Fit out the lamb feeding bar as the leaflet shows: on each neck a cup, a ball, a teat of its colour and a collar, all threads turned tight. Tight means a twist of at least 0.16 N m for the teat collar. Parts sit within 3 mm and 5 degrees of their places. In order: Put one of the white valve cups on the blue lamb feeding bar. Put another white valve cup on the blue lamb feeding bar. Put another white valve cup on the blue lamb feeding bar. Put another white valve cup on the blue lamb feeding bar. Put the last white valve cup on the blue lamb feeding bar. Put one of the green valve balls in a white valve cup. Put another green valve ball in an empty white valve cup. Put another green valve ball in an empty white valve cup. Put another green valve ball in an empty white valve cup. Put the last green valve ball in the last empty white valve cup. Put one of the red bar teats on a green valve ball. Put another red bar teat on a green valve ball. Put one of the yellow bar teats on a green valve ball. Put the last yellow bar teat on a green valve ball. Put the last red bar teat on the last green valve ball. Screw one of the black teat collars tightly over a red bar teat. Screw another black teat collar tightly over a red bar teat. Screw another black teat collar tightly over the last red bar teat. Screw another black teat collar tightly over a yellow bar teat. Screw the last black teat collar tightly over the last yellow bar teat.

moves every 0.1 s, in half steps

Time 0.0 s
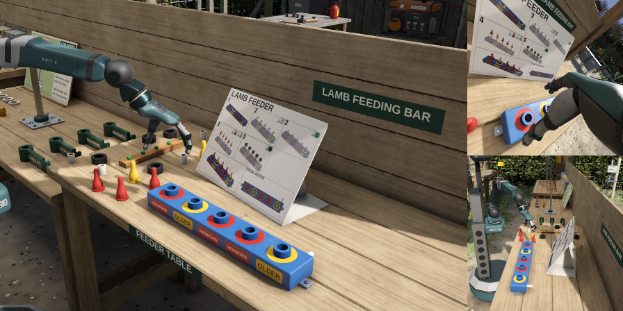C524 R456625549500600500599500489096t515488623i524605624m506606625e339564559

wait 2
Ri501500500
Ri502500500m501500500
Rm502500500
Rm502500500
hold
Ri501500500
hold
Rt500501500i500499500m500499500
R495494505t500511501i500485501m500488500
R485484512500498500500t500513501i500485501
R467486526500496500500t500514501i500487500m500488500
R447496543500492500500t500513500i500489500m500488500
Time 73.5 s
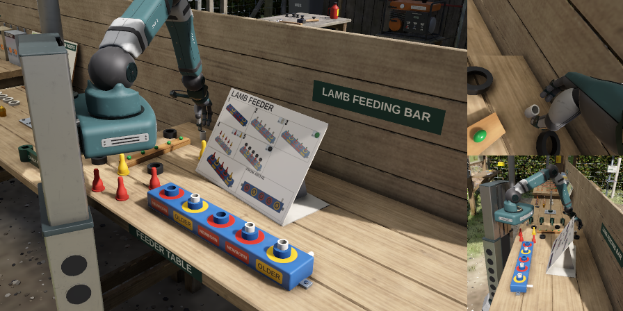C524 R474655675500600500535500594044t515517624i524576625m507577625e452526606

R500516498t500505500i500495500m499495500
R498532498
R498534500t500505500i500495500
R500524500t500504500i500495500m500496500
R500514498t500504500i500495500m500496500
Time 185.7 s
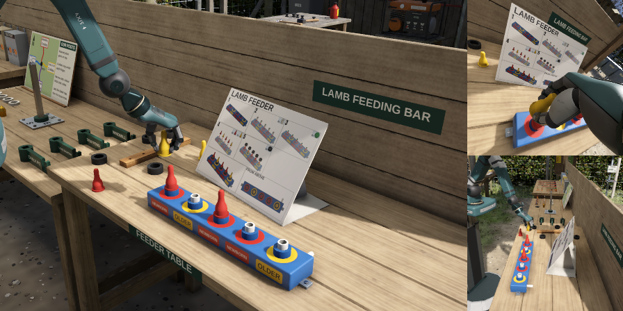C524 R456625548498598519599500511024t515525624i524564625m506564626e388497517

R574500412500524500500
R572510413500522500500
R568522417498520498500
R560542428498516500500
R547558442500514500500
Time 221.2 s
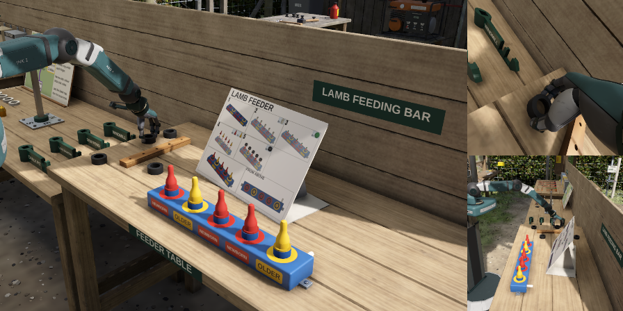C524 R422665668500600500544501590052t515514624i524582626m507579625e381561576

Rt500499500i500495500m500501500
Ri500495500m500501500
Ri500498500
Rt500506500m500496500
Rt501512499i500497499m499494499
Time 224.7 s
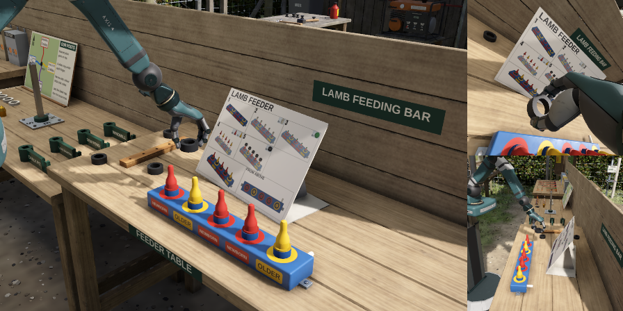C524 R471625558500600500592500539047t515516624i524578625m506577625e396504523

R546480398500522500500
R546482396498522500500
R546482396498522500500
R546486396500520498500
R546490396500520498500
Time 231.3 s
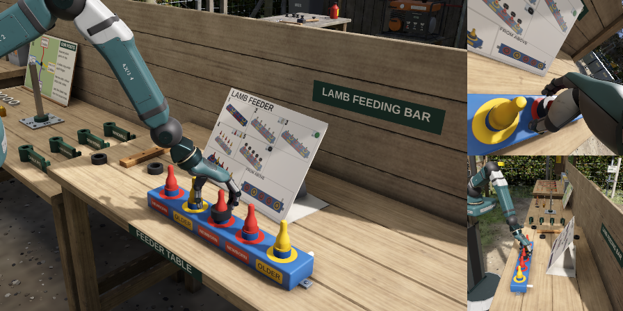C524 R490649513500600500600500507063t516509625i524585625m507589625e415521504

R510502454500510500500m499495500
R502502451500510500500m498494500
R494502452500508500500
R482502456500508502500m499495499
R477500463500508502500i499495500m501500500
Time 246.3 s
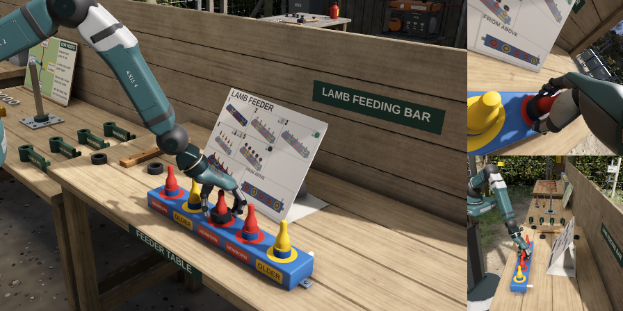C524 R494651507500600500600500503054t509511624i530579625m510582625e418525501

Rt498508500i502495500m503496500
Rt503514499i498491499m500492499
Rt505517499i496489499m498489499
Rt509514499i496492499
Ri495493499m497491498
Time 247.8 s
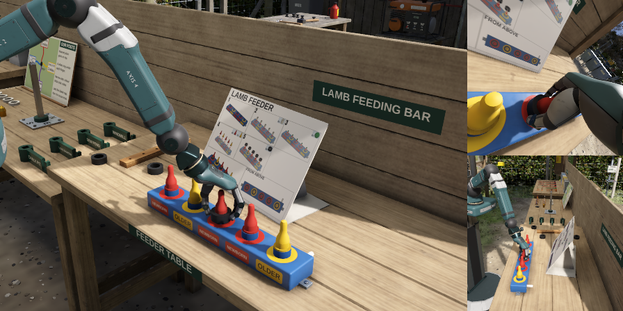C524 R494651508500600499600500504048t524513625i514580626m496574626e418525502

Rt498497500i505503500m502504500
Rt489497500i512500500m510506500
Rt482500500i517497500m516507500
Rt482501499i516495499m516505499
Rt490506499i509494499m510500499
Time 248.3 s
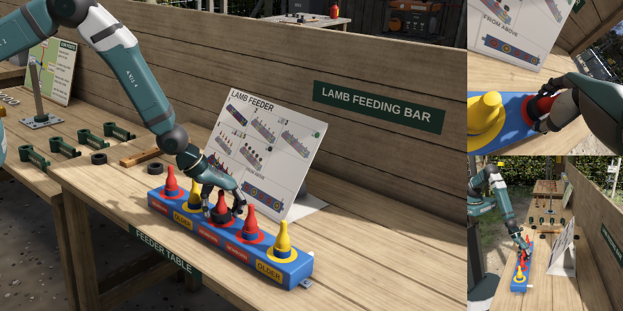C524 R494651507500600500600500504053t506511624i533578625m513582625e418525501

Rt499512499i501492499m503494499
Rt505517499i496490500m499490499
Rt509515500i495491500m498490499
Rt509513499i495493499
Rt510513499i495494499m497491499
Rt511514498i493494499m495491498
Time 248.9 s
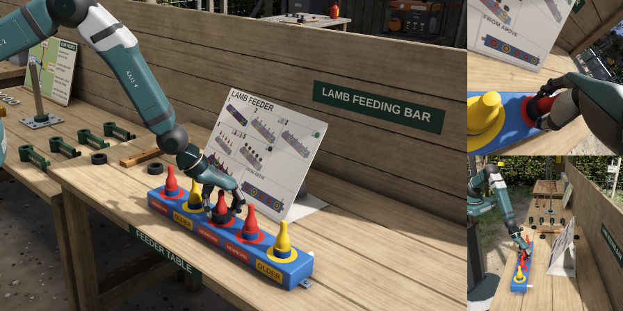C524 R494651507500600499600500504044t506517624i531573626m514577625e418525501

Rt513514498i492495499m493490498
Rt515514498i491495499m492490498
Rt517515498i491494499m491488498
Rt518516498i491493499m493488498
Rt518517498i492493499m495487498
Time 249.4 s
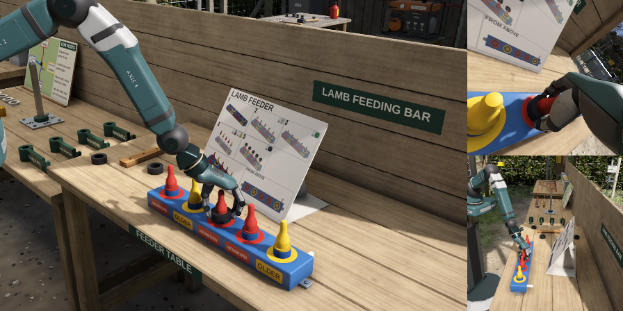C524 R494651508500600499600500504045t507515624i521576626m504576626e418525502

Rt514515498m497489498
R499500494502504502500t515509499i497496499m498493498
Rt515500500i499502500m498501499
Rt516496500i499505500m498503500
Rt507497500i501504500m499504500
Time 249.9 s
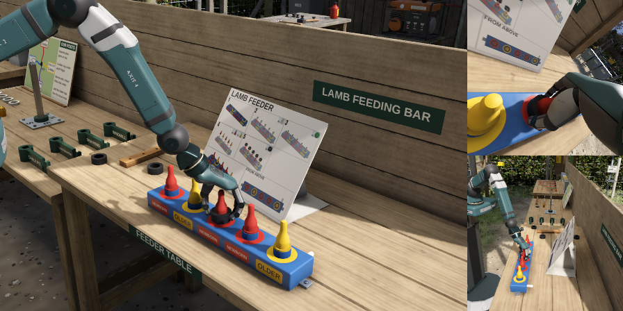C524 R494651508500600500600500504048t523513624i514580626m496574625e418525502

Rt498497500i505503500m503504500
Rt492498500i509500500m506505500
Rt491499500i509499500m508504500
Rt501500500i499500500m499500500
Rt499500500i501502500m502502500
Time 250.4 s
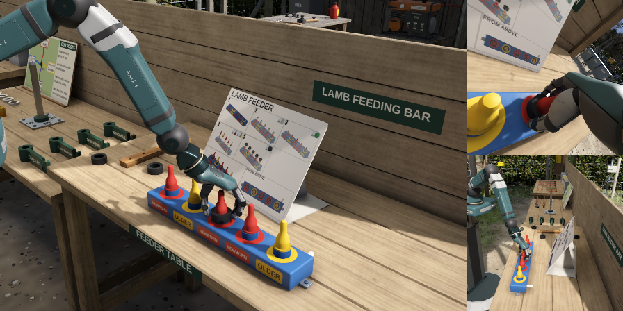C524 R494651508500600500600500503055t517510624i522581626m502579626e418525501

Rt498500500i502502500m504504500
Rt496499500i503502500m504505500
R498484500t498492500i501508500m503510500
R498464500t499492500
R491438509500498500500
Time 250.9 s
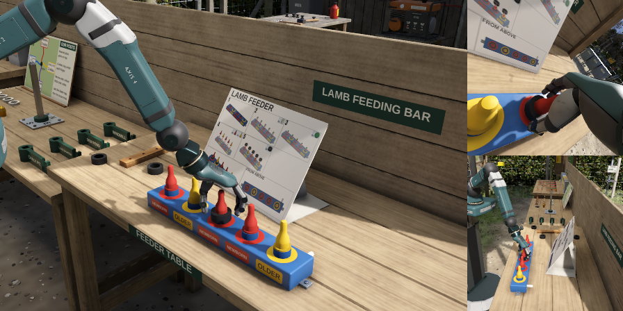C524 R494649507500600500600500503066t515506625i523588626m506587626e416522501

R482418520500496500500
R466416536500492500500
R448430555500488500500
R436450568500484500500
R429468577500484502500
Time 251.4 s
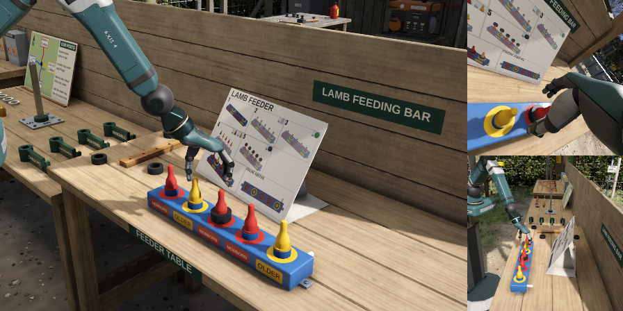C524 R483629518501600500599500511073t515502624i523591626m506591626e402506506

R425484582500482502500
R424496584500480500500
R424504586500478500500
R422510586500478502500
R424514584500478502500
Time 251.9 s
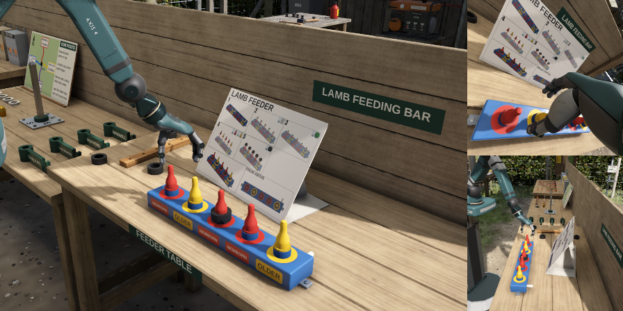C524 R463628539500600499595500530073t515502624i523591626m506591626e393500514

R424518584500478500500
R424518586502476500500
R422518586500476502500
R422518586500474502500
R422518586500474500500
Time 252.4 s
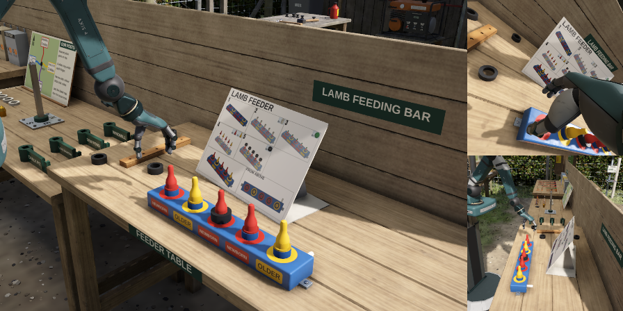C524 R443632561500600499586500550073t515502624i523591626m506591626e389500525

R422516584502474500500
R422516584502474500500
R420518584500472502500
R420518586500472502500
R422518586500472500500
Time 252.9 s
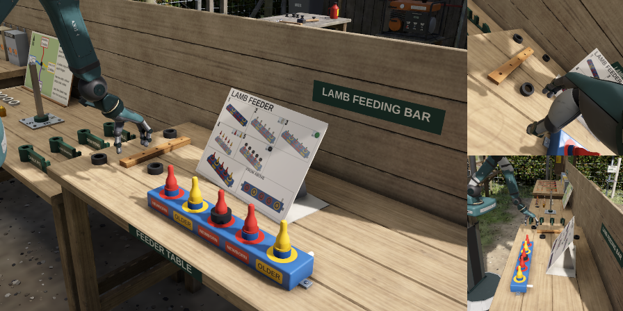C524 R423637582500600500571500570073t515502624i523591626m506591626e383502537

R422520584502472500500
R422520584502474500500
R420522584500474502500
R421526582500474502500
R421530580502476500500
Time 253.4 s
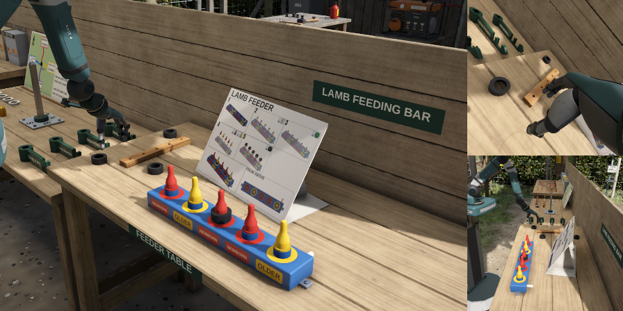C524 R403643603500600499552500586073t515502624i523591626m506591626e375507551

R427536576502478500500
R434540571500480500500
R447544557500484500500
R459544541502490500500
R475536523502494502500
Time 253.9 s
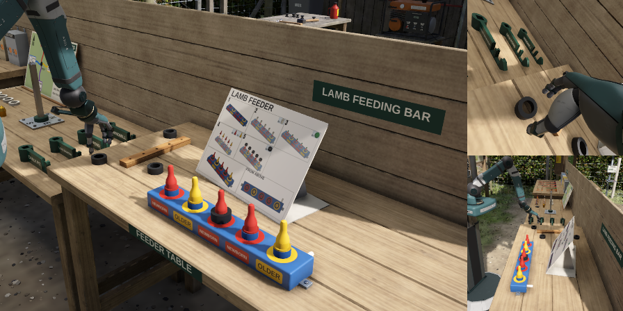C524 R388654619501600500537500593073t515502624i523591626m506591626e370518564

R487528510
R494516503
R498506500
hold
R500500500
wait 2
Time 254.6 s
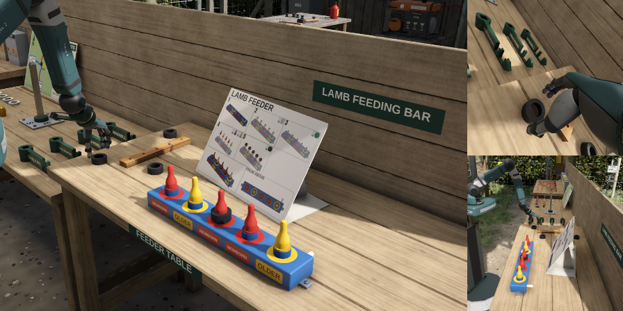C524 R386658621500600500536500593073t515502624i523591626m506591626e370522566

R502518500t500502500i500499500m500498500
R502534500t500505500i500496500m500495500
R502536500500500500500t500505500
R502526500t500505500i500497500m500495500
R500512500t500505500i500496500m500495500
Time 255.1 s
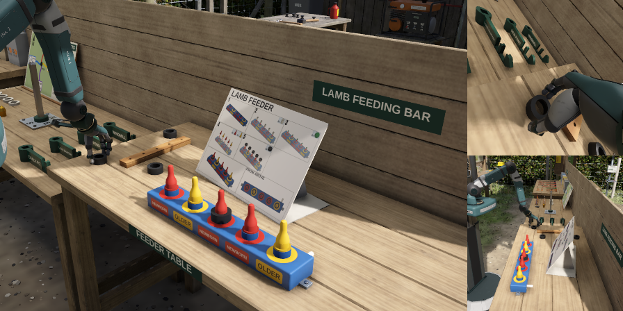C524 R386664621500600500536500593064t515507624i523587626m506586626e371527569

R500504500m500495500
Rt500504500i500496500m500495500
Rt500504500i500496500m500494500
Rt500504500i500496500m500494500
Rt500504500i501496500m500494500
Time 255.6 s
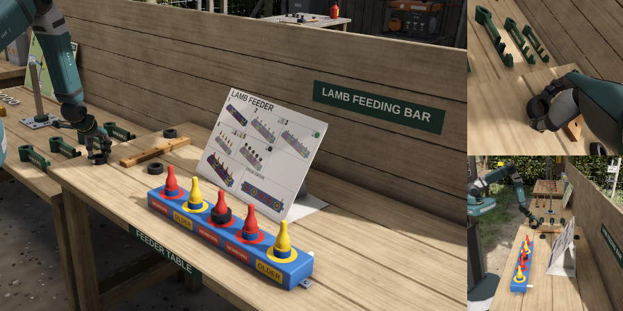C524 R386665621500600500536500593051t515513624i523581626m506577626e371528570

Rt500499500i501495500m500499500
Ri500495500m500500499
Ri500494500
Ri500497500
Rt500506500m500497500
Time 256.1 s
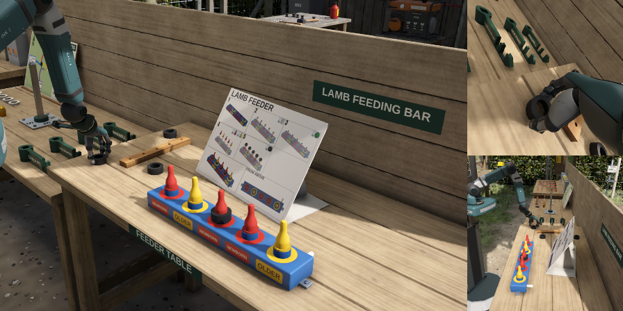C524 R386665621500600500536500593050t515511624i524575626m506577625e371528570

Rt501512499i499496499m500495499
Rt501516498i499494498m500493498
hold
R500498498i499492499m500493499
R502482498
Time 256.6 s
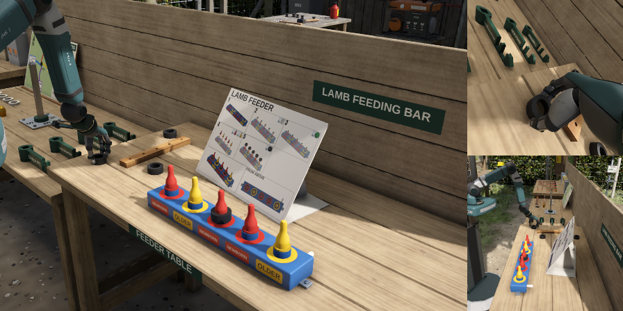C524 R386665621500600500536500593046t515514624i524575625m506575625e371528570

R505462493500502500500
R521448477500506500500
R539440457500512500500
R555442439500516500500
R566448427500520500500
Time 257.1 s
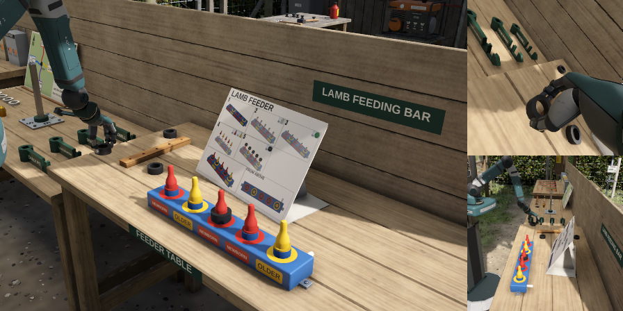C524 R395650611500600501545499589046t515513624i524575626m506575625e373515560

R571452425498522500500
R573456422498524500500
R575460420500526500500
R577464420500526500500
R577464418498526500500
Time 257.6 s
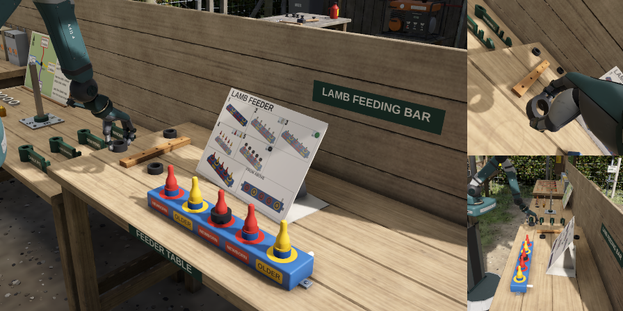C524 R414639591500600500564500577046t515513624i524575626m506575625e379505545

R576466416498526500500
R578466416500526498500
R579466418500528498500
R578468416498528500500
R578468416498528500500
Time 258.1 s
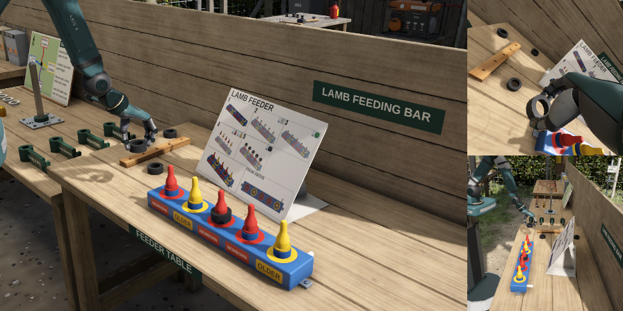C524 R433631570500600500581500559046t515513624i524575626m506575625e383498529

R578470414500526500500
R578474414500526498500
R578480416500526498500
R575486420498524500500
R564498430498520500500
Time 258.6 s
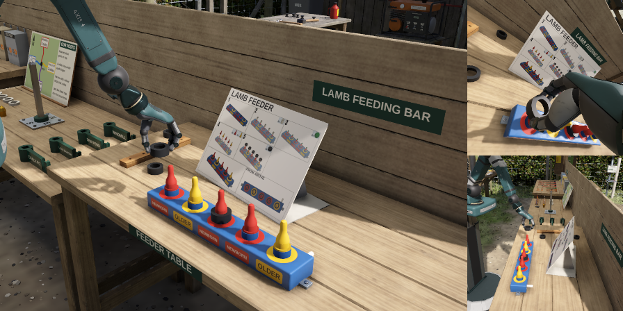C524 R451625551500600500592500540046t515513624i524575626m506575625e386496518

R549510444500516498500
R532530464500510498500
R516548480
R507556491
R502556498
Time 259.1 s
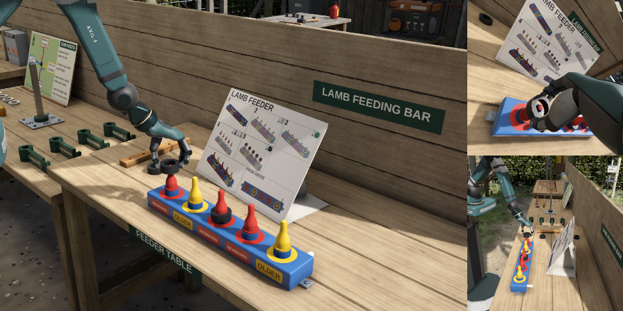C524 R458636543500600500595500533046t515513624i524575626m506575625e396502517

R500546498
R500532500
R500516500
R500504500500500500500
hold
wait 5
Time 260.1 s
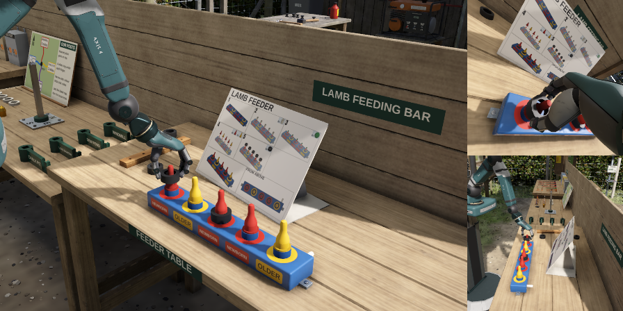C524 R458641543500600500595500533046t515513624i524575626m506575625e401507519

R502500502
R504504501
R502508500
R500510500
R500508500
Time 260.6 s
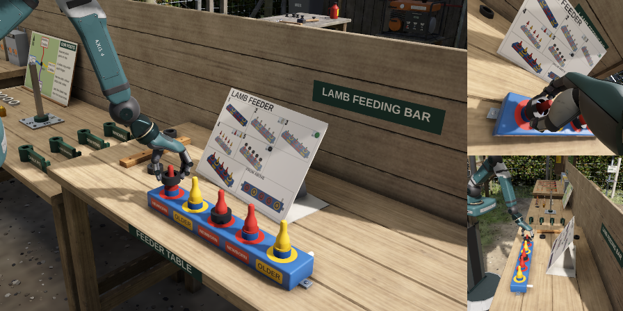C524 R459643543500600500594500533046t515513624i524575626m506575625e402508519

R500508500
R500510500
R500510500
R500510500t500514499m500493498
R500510500
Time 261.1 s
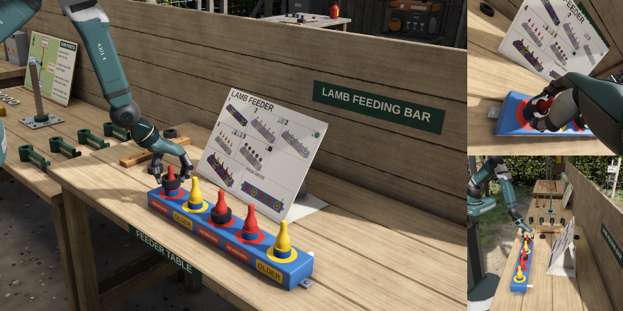C524 R459646543500600500594500533046t515513624i524575626m506575625e404510520

R500510500
R500510500
R500510500
R500510500
R500508500
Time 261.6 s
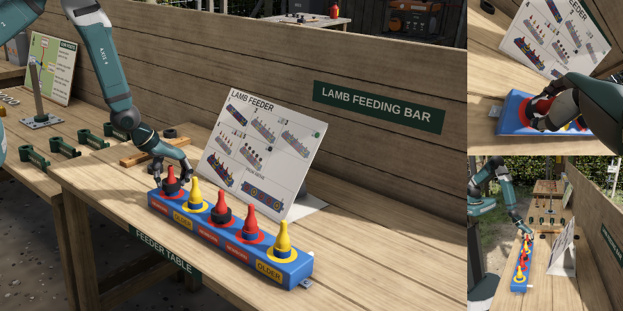C524 R459648543500600500594500533046t515513625i524575626m506574625e405512520

R500506500
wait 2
R498502498t500507499i500497499m500496499
Rt500499500i500499500m500499500
R496502499t500498500i500502500m500502500
R494502497t500496500i500504500m500504500
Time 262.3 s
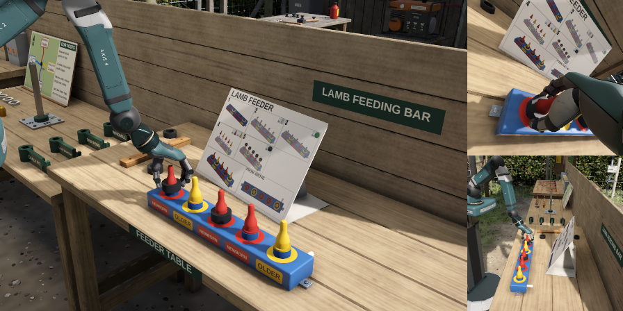C524 R459649543500600500594500533049t515512625i524577626m506576625e406513521

R487500496t500492500i500510500m500510500
R483500490t500496500i499510500m500510500
R489500477500504500500i499508500m500508500
R500500464500508500500i499503499m500504499
R497500458500510500500t500501500m500500499
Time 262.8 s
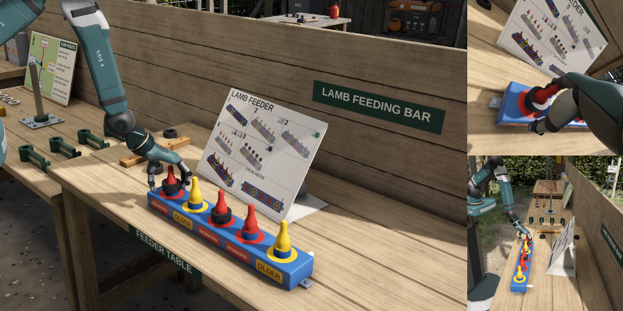C524 R457649537501600500596499529068t515507625i524591625m506589625e406512519

R491498463500508500500i499496500m500498500
R510498483i500495500m500497501
R537500506i500494501
R553502522
R548500530500496500500m500499500
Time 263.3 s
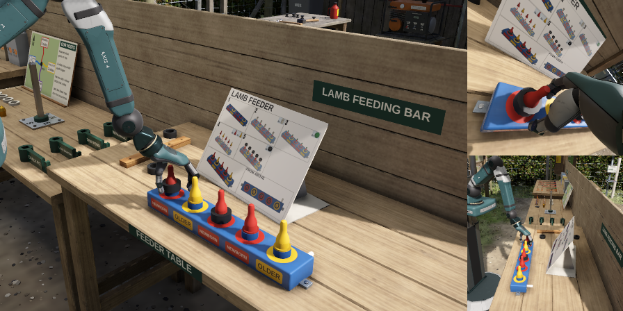C524 R464649537500600500596500527063t515508625i523586626m506586626e407513517

R516500530500494500500
R483500528500492500500
R474498535500492500500t503502500
R481500543500490500500t505503500
R497500545500490500500
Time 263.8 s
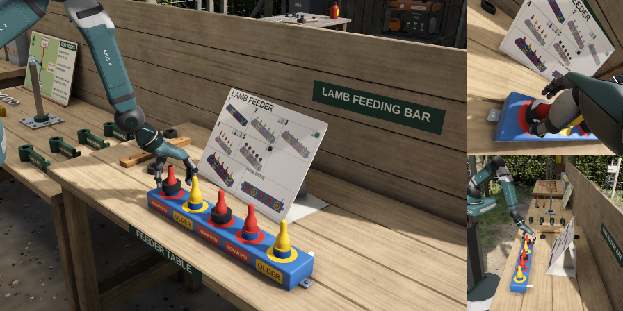C524 R461649546500600499594500535067t514504624i523585626m506586626e406514521

R505500542502492500500t505506501
R487498522t503508501
R460498501502498500500t501509500
R444500489500498500500t499503500
R448500488t498499500
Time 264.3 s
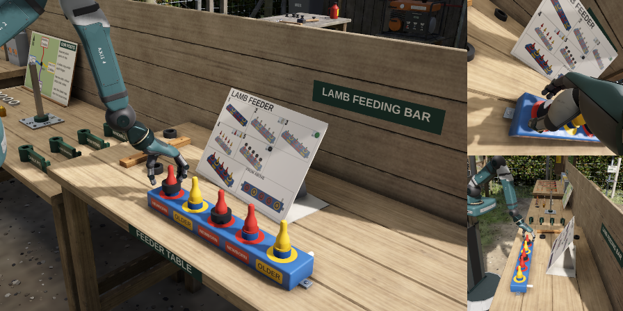C524 R453649548500600500592500538059t517511625i523585626m506586626e404513524

R482502486t498497500
R516502482500504500500
R527502471500508500500
R523500461500512500500m499495500
R517500456500512502500m499494499
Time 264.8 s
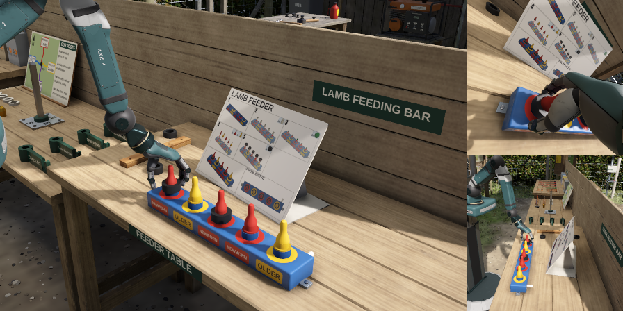C524 R456649542500600500594499533064t516508625i524587626m507588626e405512521

R508502453500512500500m499494499
R496500452500510500500i500497500m499495499
R491500457500508500500i500495500m500499500
R509500479i500493500m500502501
R535500504i500493500
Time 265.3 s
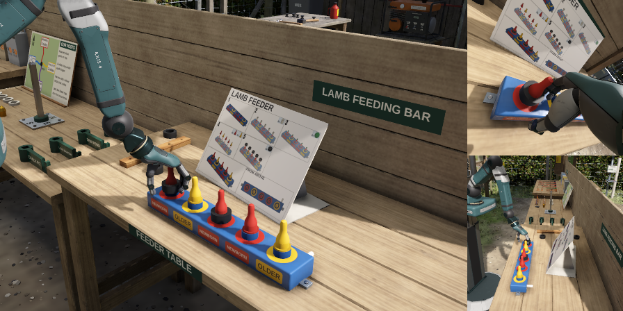C524 R458649534501600500596499526061t516508625i524585625m506584625e406512516

R551502522500498500500
R550502528500496500500i500501500m500501500
R518500528500494500500
R483498528500492500500
R474498535500492500500
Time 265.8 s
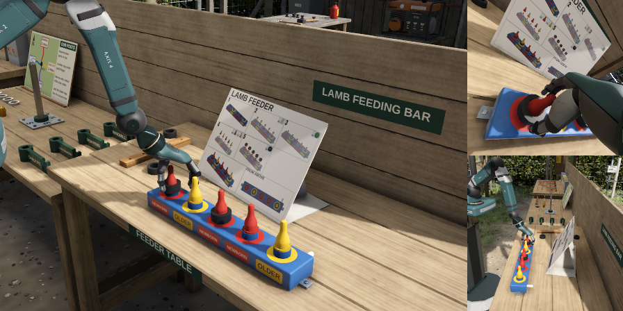C524 R462650541500600500595500531064t512506624i524585625m506585626e407514519

R483500542500490500500t504503500
R497500545500492500500t505504500
R503500542502492500500t504507500
R485498522t503508500
R460500501t501509500
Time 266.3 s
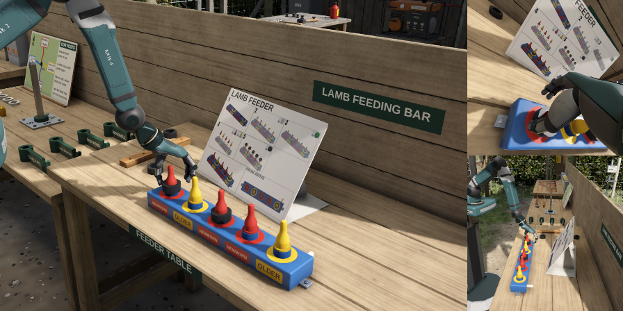C524 R459650550500600500593500537061t517509624i524585625m506585626e406514524

R444500489500498500500t500504500
R448500488t498499500
R482500486500500500500t498497500
R516502482500506500500
R529502470500508500500m499495499
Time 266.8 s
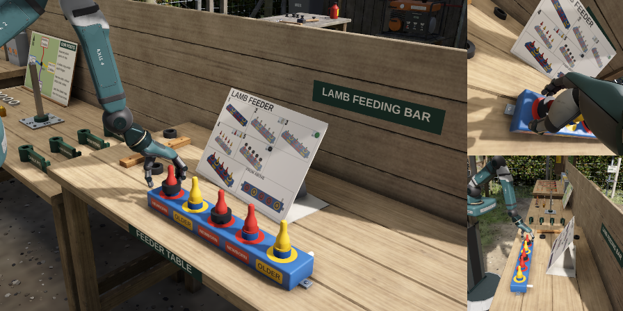C524 R454650546501600500593499536063t516509624i524585625m507589626e405513523

R523500461500510500500
R515500456500512500500m499494499
R508500453500512500500
R496500452500510500500
R491500457500508502500i499495500m500499500
